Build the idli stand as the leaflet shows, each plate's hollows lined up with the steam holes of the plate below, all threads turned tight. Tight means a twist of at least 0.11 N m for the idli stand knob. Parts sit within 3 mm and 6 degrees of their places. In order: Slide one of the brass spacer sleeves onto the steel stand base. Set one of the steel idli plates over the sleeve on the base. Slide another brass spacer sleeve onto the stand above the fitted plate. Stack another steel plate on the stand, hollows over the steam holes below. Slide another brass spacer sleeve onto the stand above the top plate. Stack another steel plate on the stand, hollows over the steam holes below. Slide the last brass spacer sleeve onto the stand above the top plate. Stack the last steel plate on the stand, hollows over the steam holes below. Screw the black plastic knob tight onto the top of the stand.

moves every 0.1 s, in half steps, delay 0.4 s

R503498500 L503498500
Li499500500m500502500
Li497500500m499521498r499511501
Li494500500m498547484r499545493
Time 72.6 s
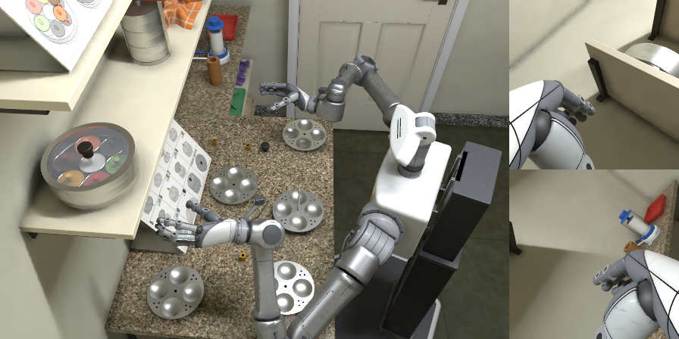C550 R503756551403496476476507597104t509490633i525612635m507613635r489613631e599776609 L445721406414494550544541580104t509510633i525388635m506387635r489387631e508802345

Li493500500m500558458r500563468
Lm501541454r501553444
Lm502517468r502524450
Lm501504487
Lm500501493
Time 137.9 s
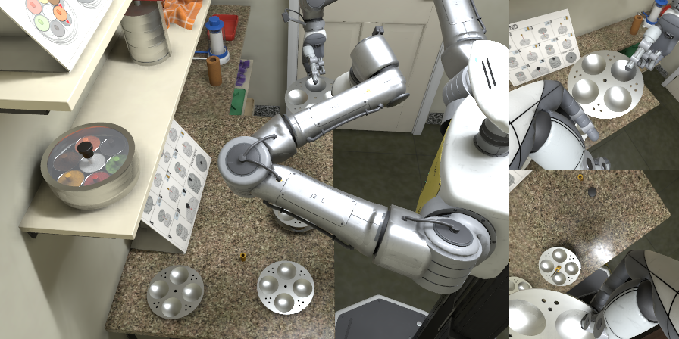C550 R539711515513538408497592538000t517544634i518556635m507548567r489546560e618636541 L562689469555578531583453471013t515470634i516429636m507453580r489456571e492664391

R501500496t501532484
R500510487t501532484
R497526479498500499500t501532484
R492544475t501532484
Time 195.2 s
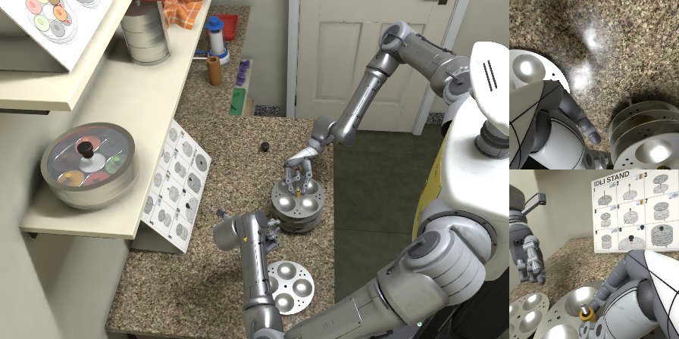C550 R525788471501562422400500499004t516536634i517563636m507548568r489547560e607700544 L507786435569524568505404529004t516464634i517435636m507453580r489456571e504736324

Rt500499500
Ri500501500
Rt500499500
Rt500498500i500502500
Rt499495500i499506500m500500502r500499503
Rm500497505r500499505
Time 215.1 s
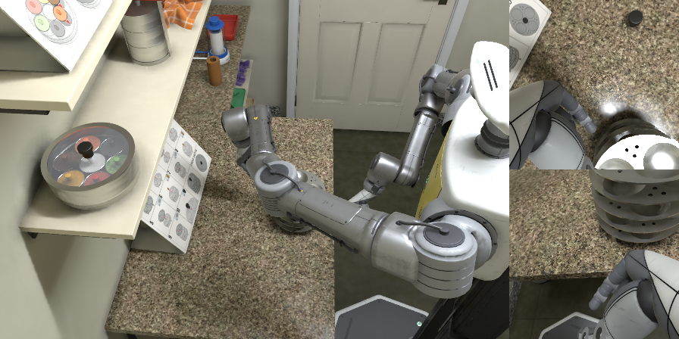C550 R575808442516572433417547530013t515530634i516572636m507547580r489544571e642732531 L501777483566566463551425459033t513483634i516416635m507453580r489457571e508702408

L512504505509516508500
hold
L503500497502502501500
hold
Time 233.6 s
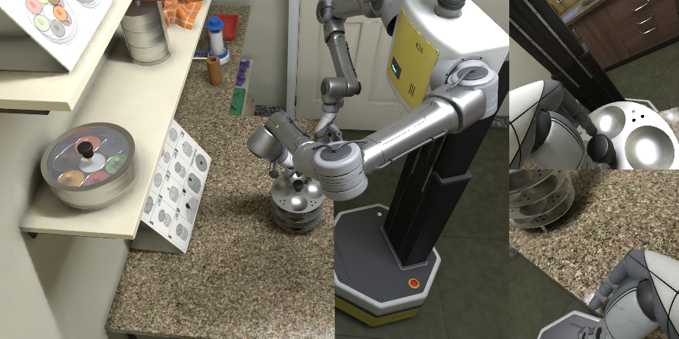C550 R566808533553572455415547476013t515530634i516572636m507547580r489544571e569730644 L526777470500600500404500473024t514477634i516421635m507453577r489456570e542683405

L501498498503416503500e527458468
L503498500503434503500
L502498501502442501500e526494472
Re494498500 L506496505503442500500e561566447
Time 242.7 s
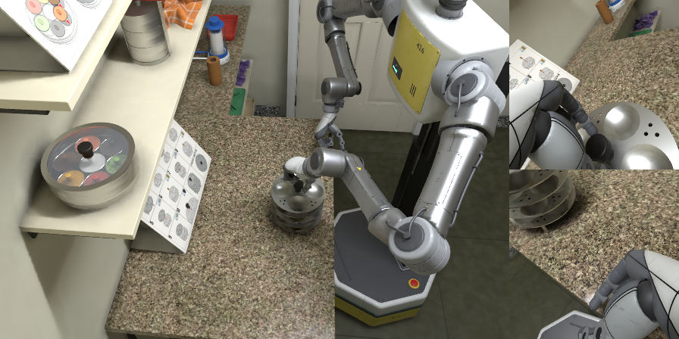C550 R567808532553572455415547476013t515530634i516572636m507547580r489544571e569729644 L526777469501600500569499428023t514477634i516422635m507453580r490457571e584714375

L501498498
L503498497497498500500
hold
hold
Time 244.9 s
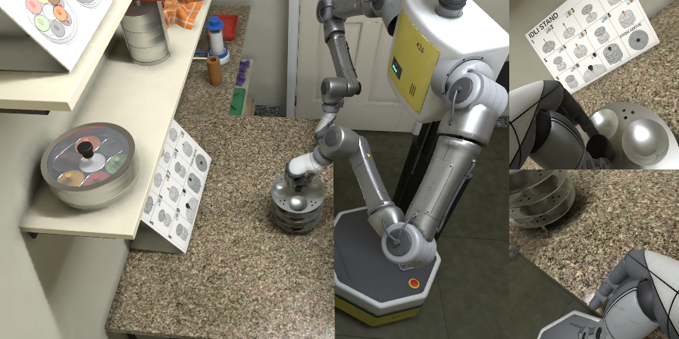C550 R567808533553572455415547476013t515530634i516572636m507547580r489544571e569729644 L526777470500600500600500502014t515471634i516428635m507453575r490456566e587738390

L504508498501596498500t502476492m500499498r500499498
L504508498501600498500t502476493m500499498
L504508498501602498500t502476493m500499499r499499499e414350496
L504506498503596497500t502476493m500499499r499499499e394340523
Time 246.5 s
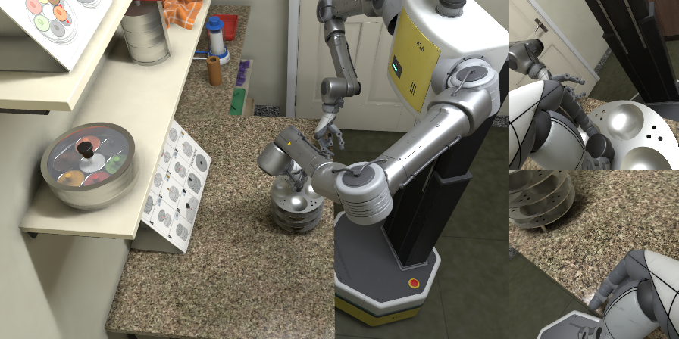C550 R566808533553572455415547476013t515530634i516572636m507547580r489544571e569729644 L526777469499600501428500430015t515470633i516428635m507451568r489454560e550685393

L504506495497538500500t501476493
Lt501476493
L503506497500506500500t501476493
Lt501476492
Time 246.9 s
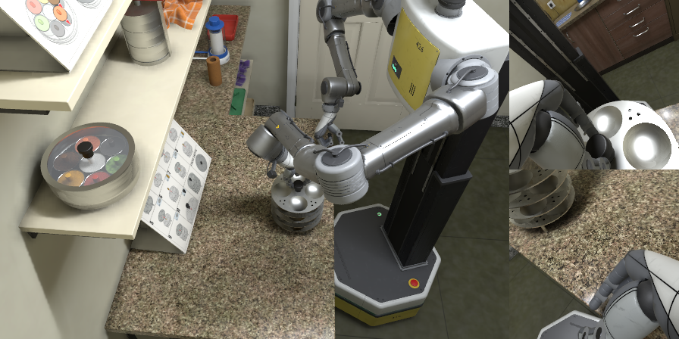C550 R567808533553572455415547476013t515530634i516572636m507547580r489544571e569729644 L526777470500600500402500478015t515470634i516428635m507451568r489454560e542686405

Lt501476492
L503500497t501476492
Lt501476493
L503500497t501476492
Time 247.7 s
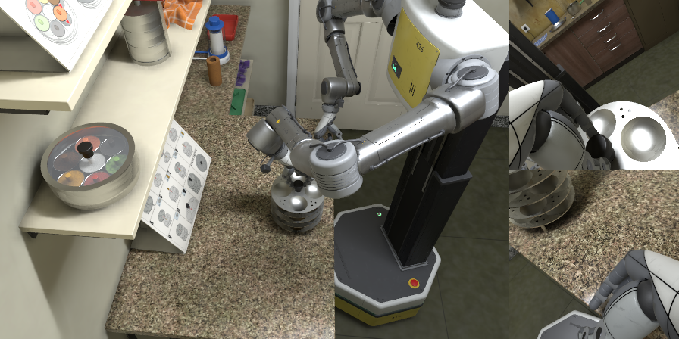C550 R566808533553572455415547476013t515530634i516572636m507547580r489544571e569729644 L526777470500600500400500501015t515470634i516428635m507451568r489454560e540686409

Lt501476492
L503498497t501476492
Lt501476492
Lt501476492
Lt500476492
Lt500481494i503520494
Lt500493498i501508498
Lt500501500i500499500
hold
Li500499500
Lt500500499
L503500500t500502500i501498500
Lt499504500i500496500
hold
Li500498500m500501505r500502504
L503498500500498500500m500502508r500501506
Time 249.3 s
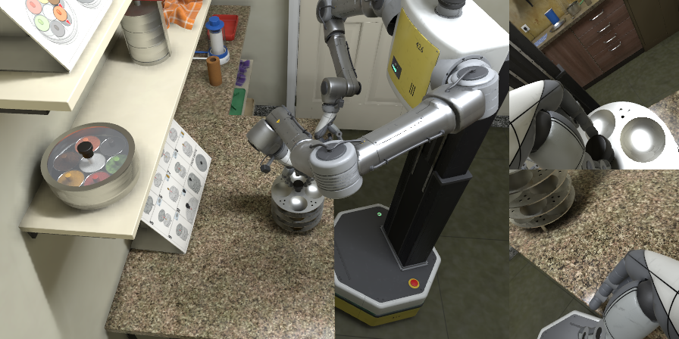C550 R567808533553572455415547476013t515530634i516572636m507547580r489544571e569729644 L526777469500600500400500501019t515473633i516426635m507451568r489454560e540686409

L503498500500488500500m500502508r500500507
L503498500500472500500m500500506r501501506
L503498500500442500500m500500505r501501505
L504498498500412500500e536502442
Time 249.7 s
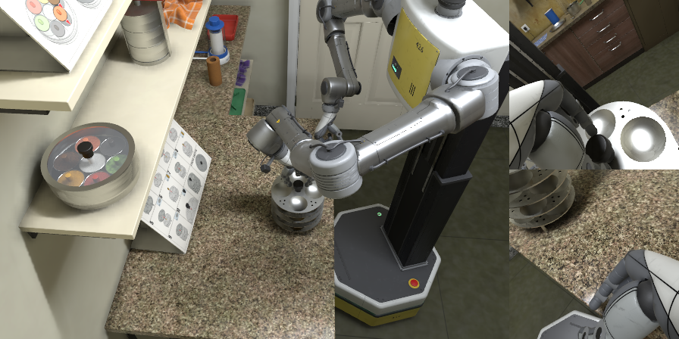C550 R567808533553572455415547476013t515530634i516572636m507547580r489544571e569729644 L526777469500600500400500501024t514476634i516422635m507452569r489454561e540686409

L504498495502396501500
L502498494502392501500e557488420
L503500497502392501500r500501501
L501498498502394501500
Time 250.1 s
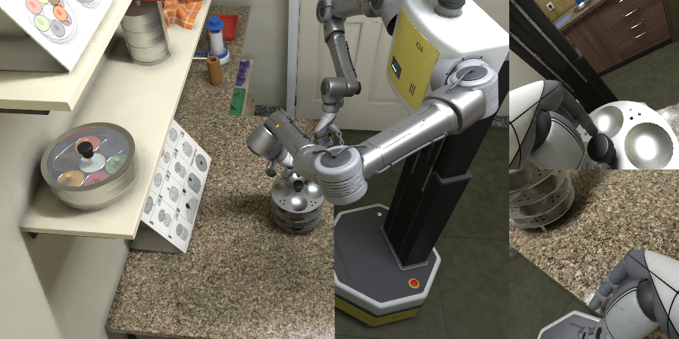C550 R566808533553572455415547476013t515530634i516572636m507547580r489544571e569729644 L526777470500600499404500472023t514477634i517422635m507453579r489456570e542687405

L503498500502404501500e548470446
L503498500502416501500
L503498500503424503500e542500462
L506498502503424503500e575572448
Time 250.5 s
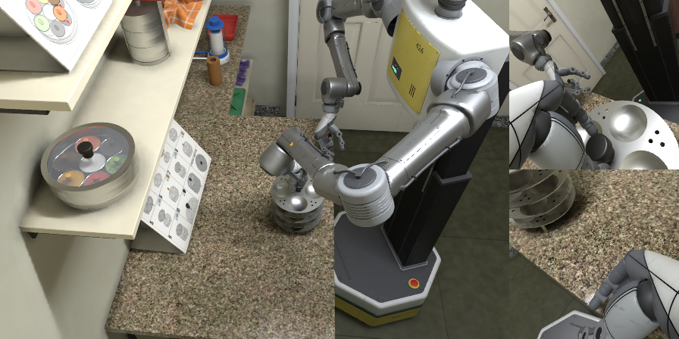C550 R567808533553572455415547476013t515530634i516572636m507547580r489544571e569730644 L525777470500600499450499413023t514477634i517422635m507453580r490457571e553685390

L509500502504422501500
L507500498502416501500
L504500498500406503500
L502500501499396504500
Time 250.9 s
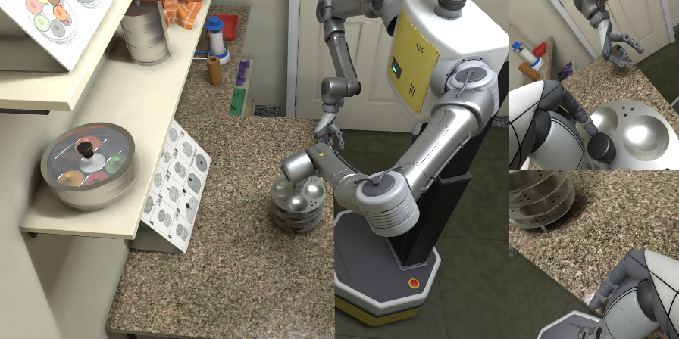C550 R566808533553572455415547476013t515530634i516572636m507547580r489544571e569729644 L525777470501600499508499400023t514477634i517422635m507453580r490457572e561680381

L500500500499390504500
L500498500499390504500
L500498500499390504500
L502500501499390504500e497614597
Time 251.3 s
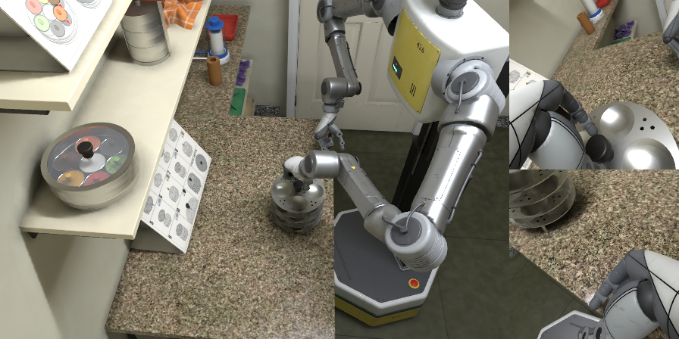C550 R567808532553572455415547476013t515530634i516572636m507547580r489544571e569729644 L526777470502600499557498418023t514477634i517422635m507453580r490457572e579705374

L502500501499390502500
L503498503497408500500
L504498501497446500500
hold
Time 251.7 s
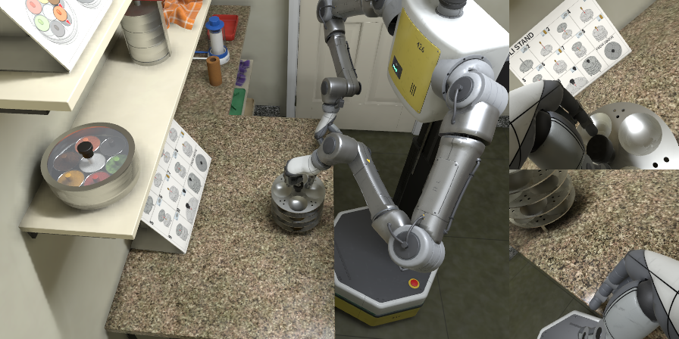C550 R567808533553572455415547476013t515530634i516572636m507547580r489544571e569729644 L526777470501600501600499490023t514477634i517422635m507453580r490457572e588732384

hold
L503498497497500500500
hold
hold
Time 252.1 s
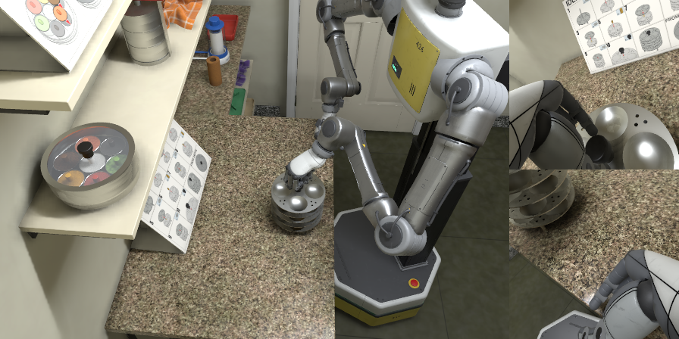C550 R566808533553572455415547476013t515530634i516572636m507547580r489544571e569729644 L526777470500600501591499541023t514477634i517422635m507453580r490457572e587749402

Lt500498500i499502500
Lt501496500i500504500
Li500504500
Lt500497500i500505500
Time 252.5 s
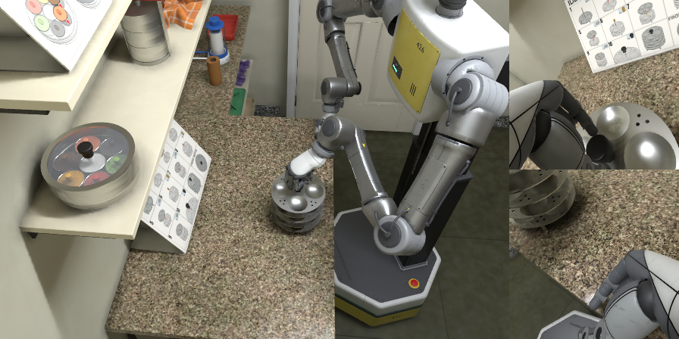C550 R567808533553572455415547476013t515530634i516572636m507547580r489544571e569729644 L526777470500600500591500542023t514477634i517422635m507453580r490457572e586749403

Lt501497500i500504500
Li500505500
Lt500499500i500503499
Lt501490498i502512497m500500498r500499498
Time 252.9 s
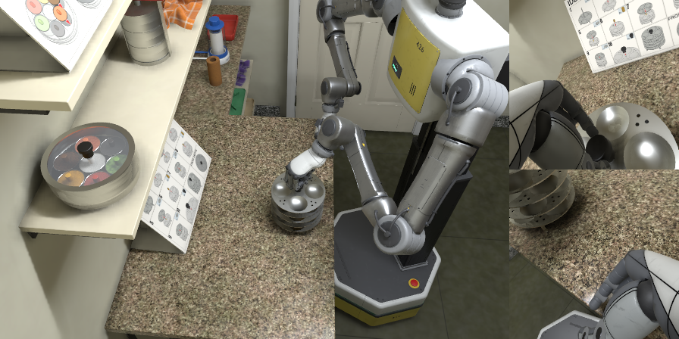C550 R567808533553572455415547476013t515530634i516572636m507547580r489544571e569729644 L526777470500600500591500542018t515473634i516425635m507453580r490457572e586749404

Lt501480494i503521493m500500496r500500497
Lt502476493i504525492r500500497
L503502500500504500500t502477493m500500497r500500497
L503506500500516500500t502476493m500500497r500500497
L503508500500532500500t502476492m500500497r500500497e506472458
L503508500500546500500t502476492m500500497r500500497e508458441
L503508500501560498500t502476492m500500497r500499497e510446430
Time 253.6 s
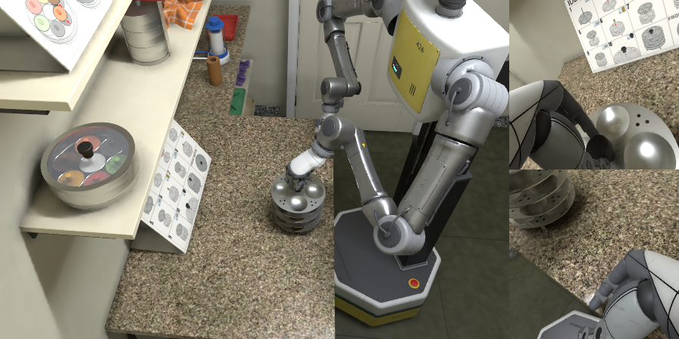C550 R567808533553572455415547476013t515530634i516572636m507547580r489544571e569729644 L526777470500600500591500542014t515471634i517428635m507453576r490457569e586749403

L501508498501574498500t502477493m500500497r500499497e512432421
L503508497501586498500t502476493m500500497r500499497e510416417
L504508498501596498500t502476493m500499497e502402420
L504508498501600498500t503476493r499499498e490392431
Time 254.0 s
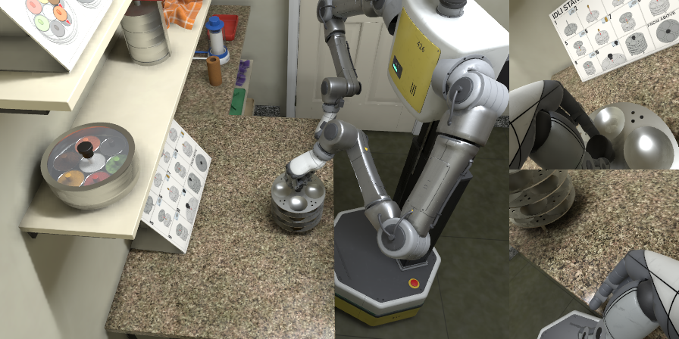C550 R567808533553572455415547476013t515530634i516572636m507547580r489544571e569729644 L526777470500600499597501523014t515471633i517429635m507453573r490457565e587744397

L504508498501602498500t503476493m500499499r499498499e471382447
L504508498501602498500t503476493e447370466
L504508498503602497500t503476493
L504508498503598497500t503476493m500499500
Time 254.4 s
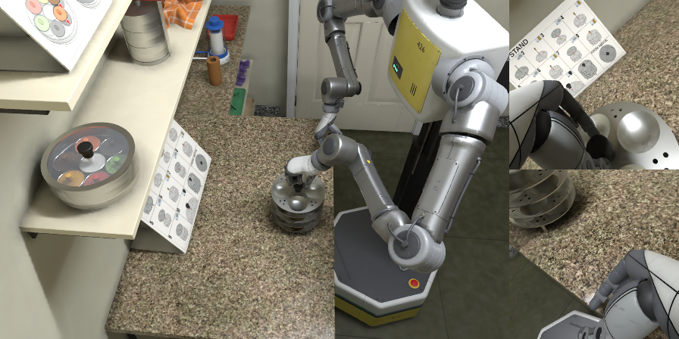C550 R567808533553572455415547476013t515530634i516572636m507547580r489544571e569729644 L526777470500600499594500466014t515471633i517429635m507453569r489455561e587728381

L503508497503584497500t503476493
L501508496500574497500t503476493e403380559
L500508494498572499500t503476493e436456551
L501508496498584499500t503477493e455516543
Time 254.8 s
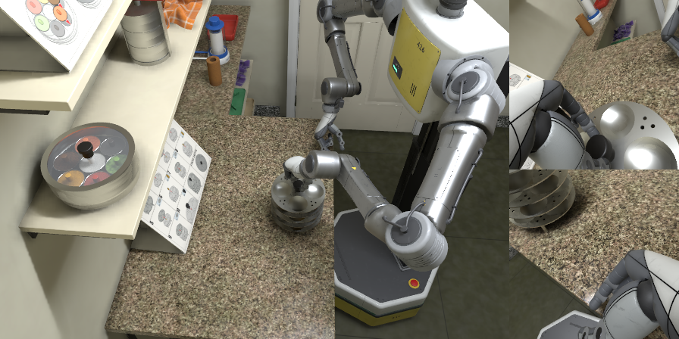C550 R567808532553572455415547476013t515530634i516572636m507547580r489544571e569729644 L526777470499600499547499412015t515471634i517429635m507452568r489453560e577701374

L503508497498594499500t503477493e457538545
L503508497500600497500t503477493i503525491e448536558
L503508497500602497500t503477493e443530570
L503508497498604499500t502477493e443522577
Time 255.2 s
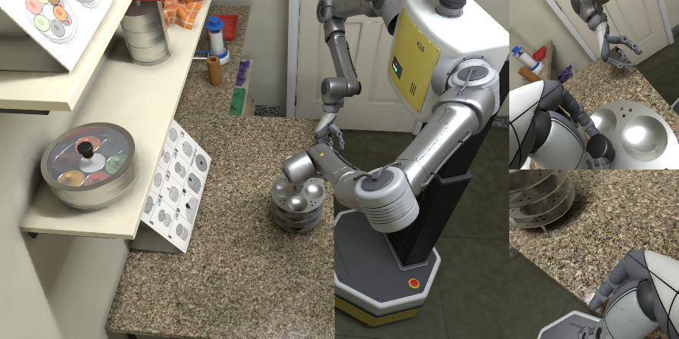C550 R567808533553572455415547476013t515530634i516572636m507547580r489544571e569729644 L526777470499600500499500400015t515470633i518428635m507451568r489453560e559678382

L503508497497598500500t502477493e447514575
L503508497497588500500t502477493e453510571
L503506497497574500500t502477492e464504558
L501508496497560500500t502477493
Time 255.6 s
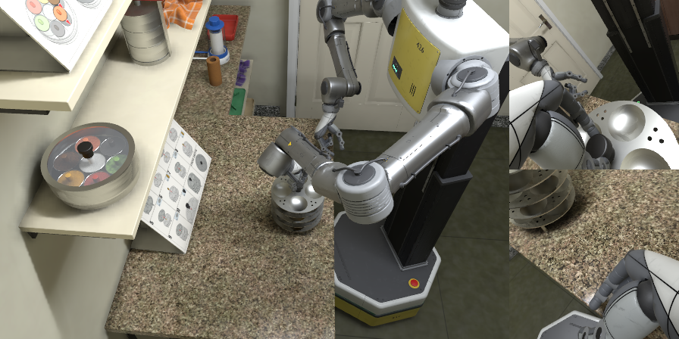C550 R566808533553572455415547476013t515530634i516572636m507547580r489544571e569729644 L526777470499600501431500428015t515470633i518428635m507451568r489453560e550684392

L501508496498542499500t502477493
L501506496498522499500t502477493
Lt502476493
Lt502476493
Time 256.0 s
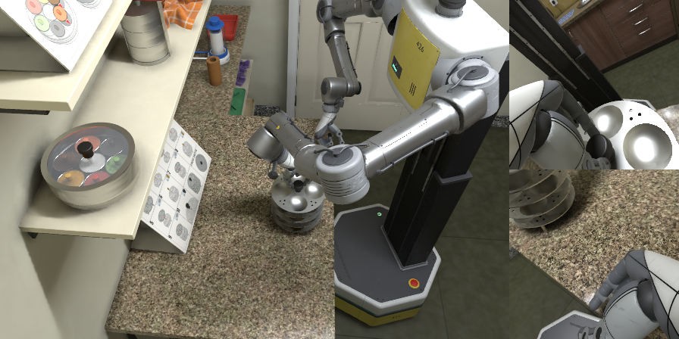C550 R567808533553572455415547476013t515530634i516572636m507547580r489544571e569729644 L526777470499600501403500476015t515470634i518428635m507451568r489453560e542685405

Lt502476493
L501500498t502477492
Lt502477492
Lt502476492
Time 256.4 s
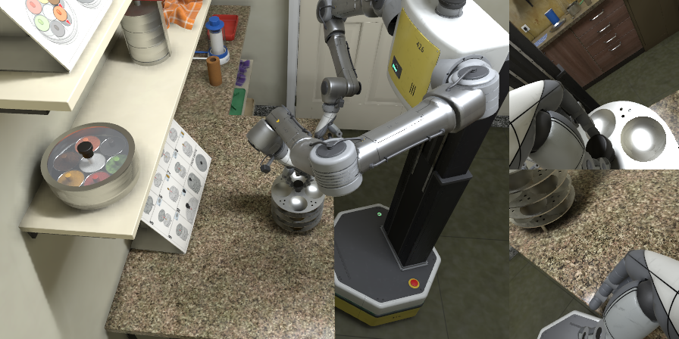C550 R567808533553572455415547476013t515530634i516572636m507547580r489544571e569729644 L526777470500600500400500501015t515470633i518428635m507451568r489453560e539685409

L503500497t502477493
L503498500t502477493
Lt502477492
Lt502476492
Lt502476492
Lt502481495i502520494
Lt500493498i500508498
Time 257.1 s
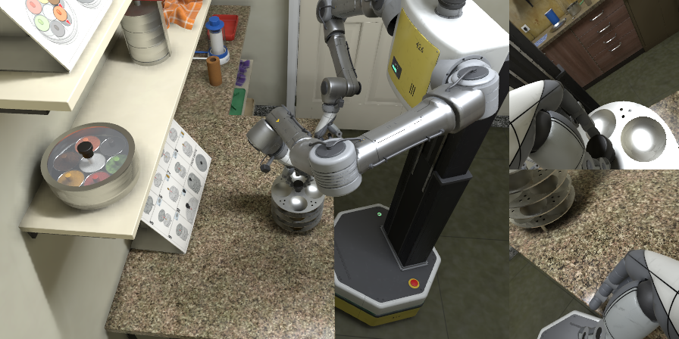C550 R567808533553572455415547476013t515530634i516572636m507547580r489544571e569729644 L526777470500600500400500501015t515471634i518429635m507451568r489453560e539685409

Lt500501500i500499500
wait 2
Lt500501500i501500500
Lt499502500i500498500
L503500497t499504500i500496500
hold
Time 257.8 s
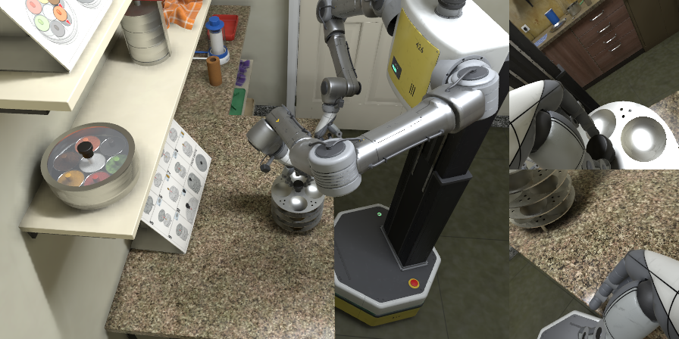C550 R566808533553572455415547476013t515530634i516572636m507547580r489544571e569729644 L526777470500600500400500501018t515472634i518426636m507451568r489453560e539685409

Li499498500m500501504r500502503
L504498498500498500500m500501506r501503507
L503498500500488500500i499500500m500500506r501503507
L503498500500472500500i499500500m500500506r500501506
L501500498502440501500m500501506r500500504
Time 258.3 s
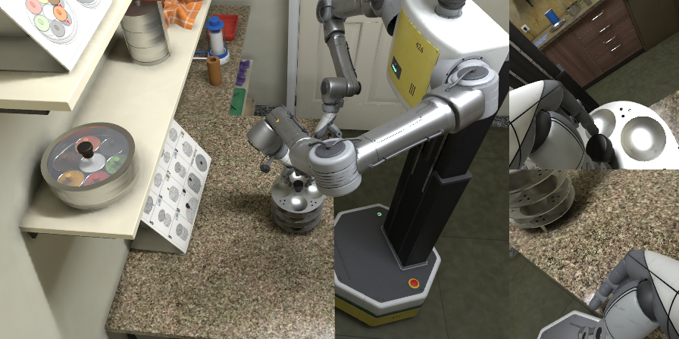C550 R567808533553572455415547476013t515530634i516572636m507547580r489544571e569729644 L526777470500600500400500501023t514476634i518422636m507451568r489453560e539685409

L503498497500410503500r500500503e540498434
L504498495502394501500
L504498495502390501500m500500501r500500501e555486423
L503498497502388501500
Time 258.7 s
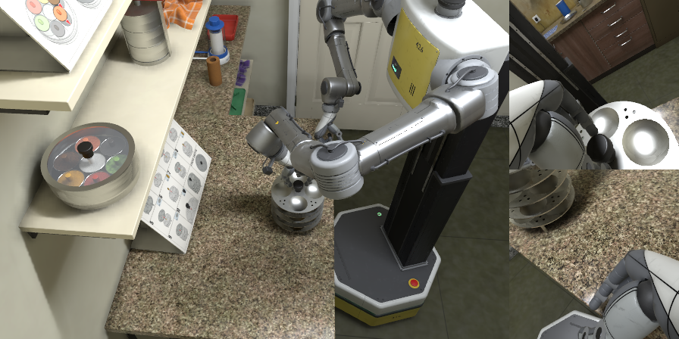C550 R566808533553572455415547476013t515530634i516572636m507547580r489544571e569729644 L526777470500600500401500487023t514476634i517422636m507452576r489457569e540686408

L501498498502390501500
L501498498502404501500e545468449
L501498498503418503500
L503498503504426501500e542508462
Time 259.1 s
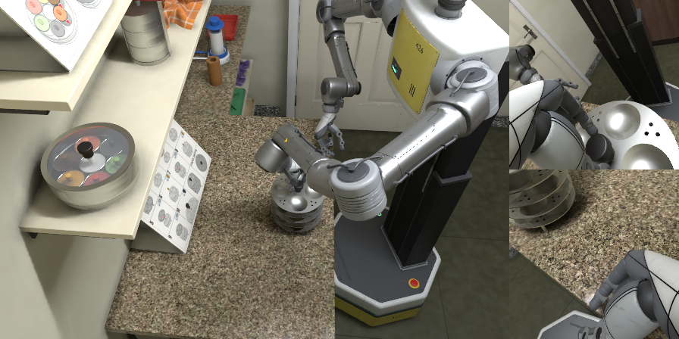C550 R567808533553572455415547476013t515530634i516572636m507547580r489544571e569730644 L526777469500600499436499423023t514476634i516422636m507453580r489457571e550684393

L507498504504426501500e576582447
L509500502503420503500
L505500497502412504500
L504500498500402503500
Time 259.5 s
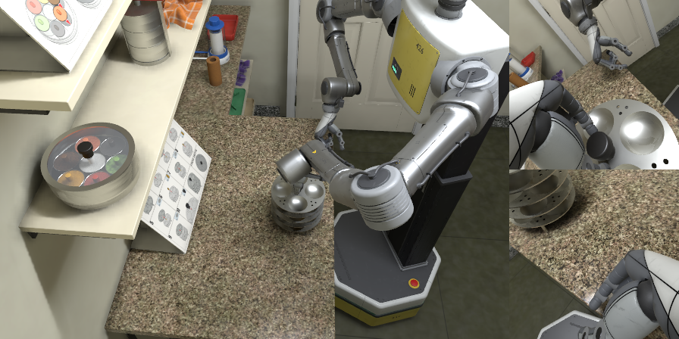C550 R567808533553572455415547476013t515530634i516572636m507547580r489544571e569730644 L525777469500600498497498400023t514476634i516422636m507453580r489457571e558678383

L500498500500394503500
L499498502499388504500
L499498502499400504500
L500498503499438504500
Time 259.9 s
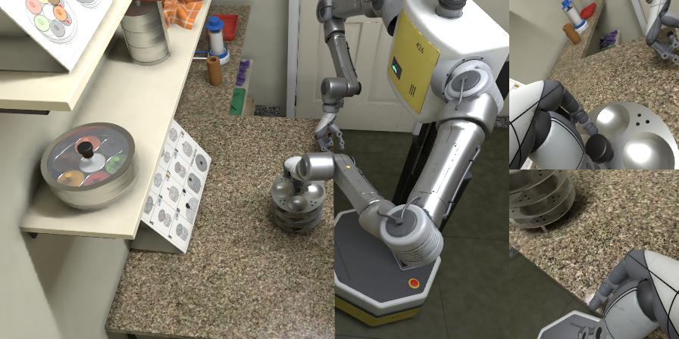C550 R567808532553572455415547476013t515530634i516572636m507547580r489544571e569729644 L526777469501600499552499415023t514476634i516422636m507453580r489457571e575699374

L502498501
hold
hold
hold
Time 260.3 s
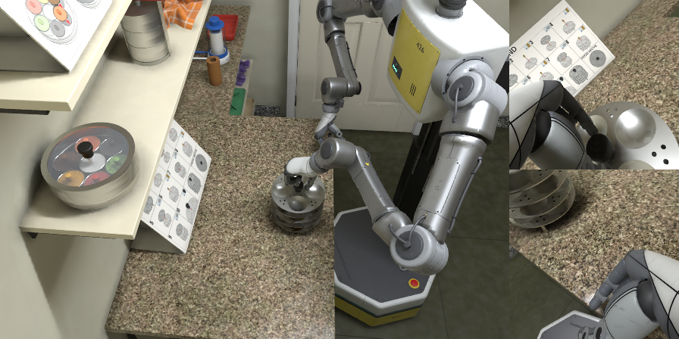C550 R567808533553572455415547476013t515530634i516572636m507547580r489544571e569729644 L526777469501600500593499464023t514476634i516422636m507453580r489457571e587726380

Li500501500
Lt501497501i500505500
Lt501496501
Li500506500
